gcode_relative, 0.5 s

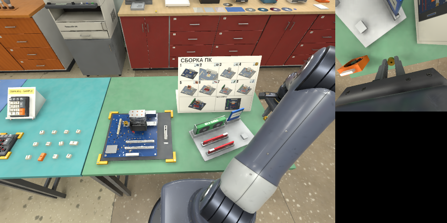R 450 -337 83, 1 -1 -100, 100 6 1, 21. Base. Head 0 52. Camera 16 152 689, 62 0 -79, 0 -100 0

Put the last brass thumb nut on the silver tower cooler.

G91 G1 X3.6 Y68.7 Z46.2 A-2.0 B-5.8 C11.8 S0.0
